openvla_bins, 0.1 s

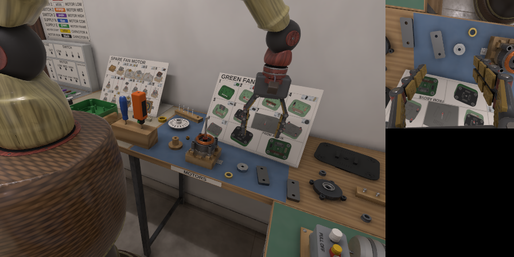R 221 6 654, -4 87 48, -96 -17 22, 91. Base. Camera 484, 3 -88 -48

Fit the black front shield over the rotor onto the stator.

145 138 125 128 125 127 197 128 128 128
